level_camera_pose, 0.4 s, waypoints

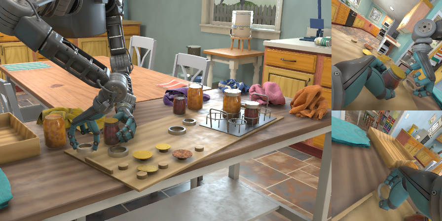R -255 449 1057, 0 100 0, -97 0 25, 50, tips 15 14 125, 24 79 126, 6 79 125, -10 42 56. L -183 448 1167, -53 37 -76, -82 2 57, 52, tips 16 -12 125, 21 -79 125, 4 -79 125, -13 -77 122. Base. Camera 496, 0 30 95, 100 -1 0
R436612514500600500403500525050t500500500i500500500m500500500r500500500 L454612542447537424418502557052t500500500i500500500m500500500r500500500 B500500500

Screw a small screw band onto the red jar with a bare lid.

R443591525500600500400500500035t502524495i499488498m500487497 L454612542447537424418502557037t500470493i500516497m500511498r501504499
